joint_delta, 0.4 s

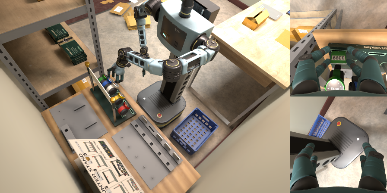R joints -24 52 -61 88 120 -9 7, 63 -168 562, 6 61 -79, 63 -64 -45, 112, tips 19 -66 131, 19 66 131, -19 66 131, -19 -66 131. L joints 94 4 -107 86 73 -66 -3, 503 -76 909, 36 -10 -93, 4 100 -9, 39, tips 19 28 131, 19 -28 131, -19 -28 131, -19 27 131. Torso joints 697. Base. Camera 860 562 1880, -39 -36 -85, -78 62 9

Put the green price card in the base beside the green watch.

R500500499500500501500500t500500500i500500500m500500500r500500500 L495485494482501491492501t500500500i500500500m500508499r500493499 B500500500
